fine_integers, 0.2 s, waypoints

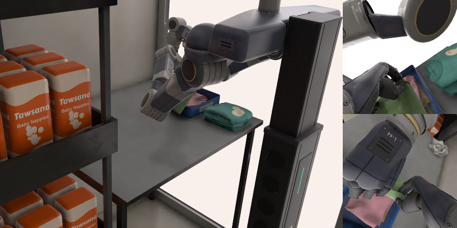R 587 -213 937, -1 -43 -90, 0 90 -43, 1, tips 16 43 122, 20 59 125, 4 59 124, -12 55 122, -28 57 110. L 475 -217 935, 1 -30 -95, -5 95 -30, 1, tips 17 -43 121, 21 -59 124, 4 -60 125, -13 -56 121, -28 -57 109. Base. Camera -556 1014 1560, 61 -66 -44, -71 -70 6
58654,-21310,93670,4,-30586,6935,116,1578,4297,12180,2005,5898,12466,448,5929,12433,-1242,5503,12172,-2795,5679,10955,47468,-21743,93474,-781,31018,-4758,116,1653,-4324,12121,2149,-5894,12447,425,-5988,12458,-1288,-5594,12128,-2762,-5742,10945,0,0,0

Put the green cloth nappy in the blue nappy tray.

58689,-23403,92486,4,-30547,7111,0,1722,5715,11554,1986,4830,12077,383,5559,12318,-1242,5482,12168,-2792,5674,10957,47497,-23835,92292,-793,30984,-4843,0,1725,-5311,11720,2085,-5023,12136,465,-5697,12284,-1285,-5557,12113,-2756,-5739,10946,-1,-3,-3
